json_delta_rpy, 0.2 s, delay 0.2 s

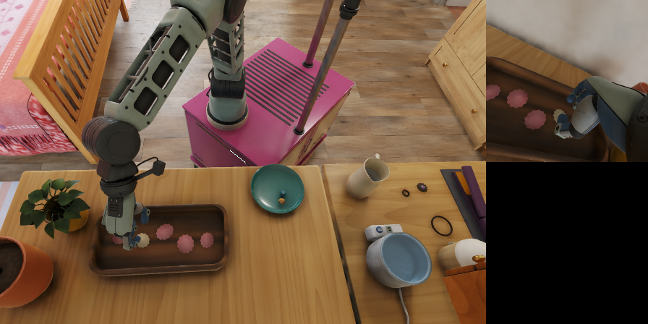R 864 230 60, -11 19 -98, 86 51 1, 15, tips 14 20 91, 14 59 91, 5 36 62, -8 33 55, -18 33 50. Camera 872 475 662, -42 -29 -86, -66 75 7

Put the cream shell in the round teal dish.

{"arm": {"position": {"x": 6.8, "y": -4.4, "z": -1.4}}}
